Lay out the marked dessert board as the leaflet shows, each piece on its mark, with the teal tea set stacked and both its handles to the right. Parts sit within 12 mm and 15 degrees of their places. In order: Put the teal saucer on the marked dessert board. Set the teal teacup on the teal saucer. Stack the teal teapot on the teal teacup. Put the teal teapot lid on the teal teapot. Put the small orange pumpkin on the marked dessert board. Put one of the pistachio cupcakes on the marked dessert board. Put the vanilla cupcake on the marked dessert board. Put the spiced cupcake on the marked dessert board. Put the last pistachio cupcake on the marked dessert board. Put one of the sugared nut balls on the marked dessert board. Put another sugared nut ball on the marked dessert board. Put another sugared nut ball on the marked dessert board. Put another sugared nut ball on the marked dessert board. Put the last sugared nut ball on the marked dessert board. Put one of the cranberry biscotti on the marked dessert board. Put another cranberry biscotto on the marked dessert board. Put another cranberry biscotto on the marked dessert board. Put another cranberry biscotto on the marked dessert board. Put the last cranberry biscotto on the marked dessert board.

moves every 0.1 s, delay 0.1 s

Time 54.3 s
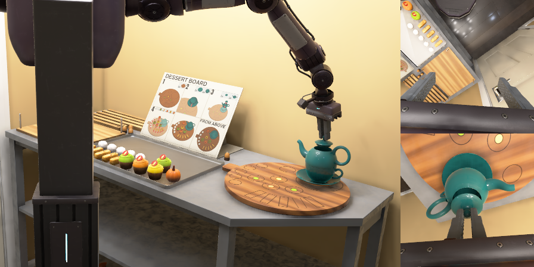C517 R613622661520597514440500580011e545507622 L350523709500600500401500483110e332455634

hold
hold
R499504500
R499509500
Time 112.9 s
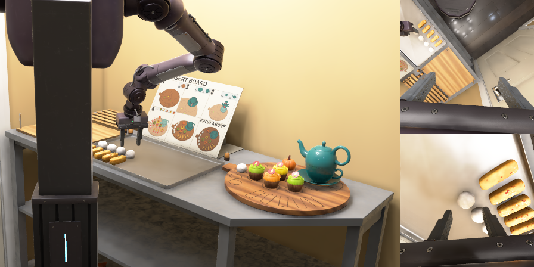C517 R444654713491597522407500462052e512559662 L349523709500600500401500483110e332455634

hold
hold
R501500499
hold
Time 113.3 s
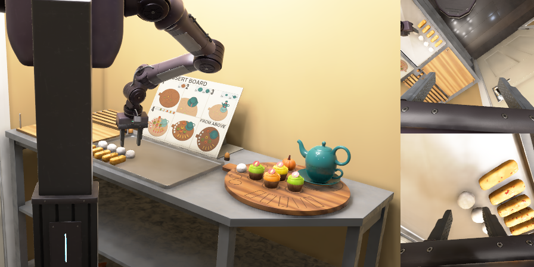C517 R444654712491597522407500462052e512559662 L349523709500600500401500483110e332455634

hold
hold
hold
R499509498500501500500
R499518498
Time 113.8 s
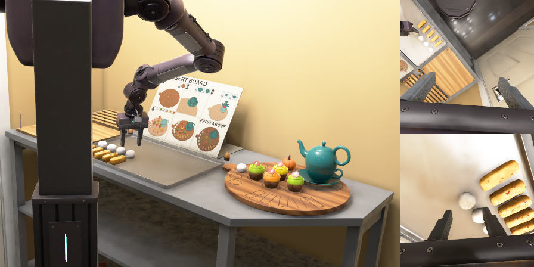C517 R444654712491597522407500462052e513559662 L349523709500600500401500483110e332455634

R500518499
R500515500501500500479
R500511499
R500507498
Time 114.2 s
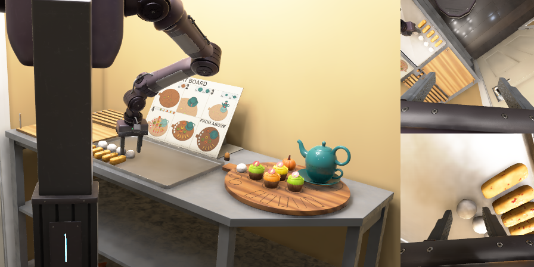C517 R444662712491597522407500463052e510562661 L349523709500600500401500483110e332455634

R500504499
hold
R500501499
hold
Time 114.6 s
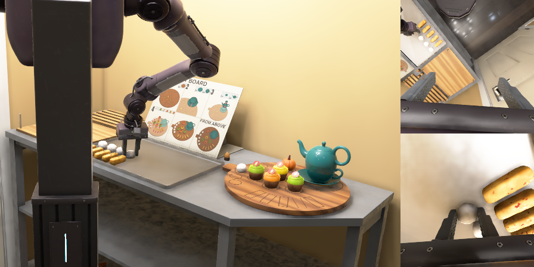C517 R444664712491597523407500463036e510562661 L349522709500600500401500483110e332455634

R500501499500500500494
hold
R500499499
R502488498
R507476496
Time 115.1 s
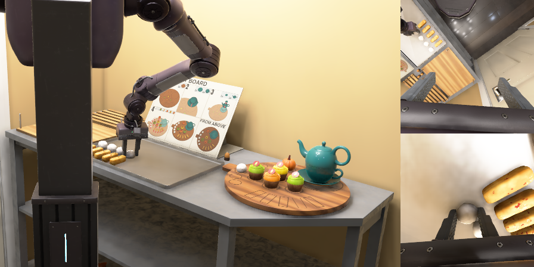C517 R444664712491597523407500463036e510562661 L349523709500600500401500483110e332455634

R522474488500503500500
R536479480500506500500
R544486476500507500500
R547493475500507501500e531474479
